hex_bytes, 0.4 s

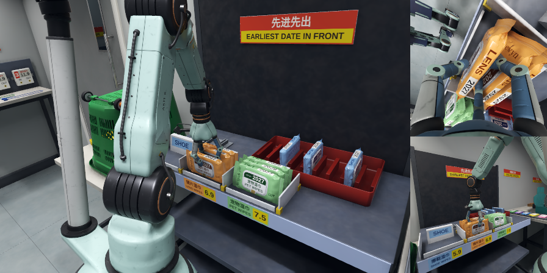R -35 484 836, 1 100 -1, 64 0 77, 41, tips 0 -29 147, 24 14 146, -24 14 146. Base. Camera 556, -3 43 90, 100 8 0

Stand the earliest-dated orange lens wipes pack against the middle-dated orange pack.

7F682D74E6578307E9AC4800800800800800800800800800800800800
